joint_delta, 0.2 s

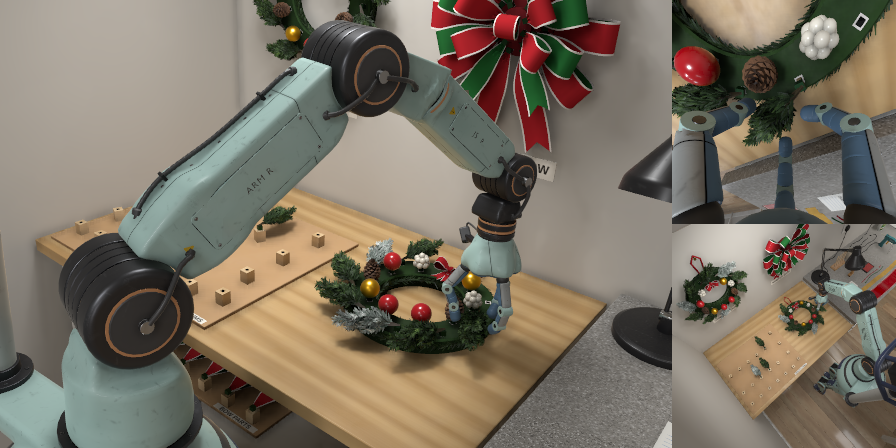R joints 20 44 82 -2 54 47, 531 -210 69, -8 -3 -100, 41 -91 -1, 53, tips 0 -44 147, 25 15 144, -25 17 145. Torso joints 319. Base. Camera -390 -549 690, 74 52 -43, 59 -81 3

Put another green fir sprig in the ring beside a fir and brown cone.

R505479528515476486506t500495500i504502500m495501500 B500500500
